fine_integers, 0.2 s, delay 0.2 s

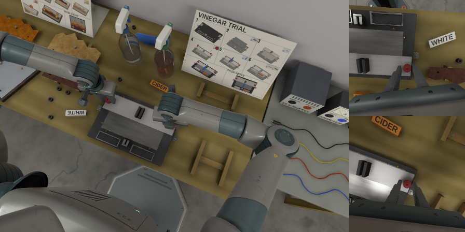R 442 -26 41, 0 0 -100, 22 -98 0, 37. L 442 272 41, 1 0 -100, -21 98 0, 37. Base. Camera 236 -123 974, 25 11 -96, 38 -92 0
44165,-2644,4060,31191,3412,-7,3708,44199,27217,4092,-3300,31185,26,3744,0,0,0

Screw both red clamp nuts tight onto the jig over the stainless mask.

44218,-2623,4047,25468,18469,-27,3707,44207,27264,4088,-18218,25513,8,3744,4,12,-3
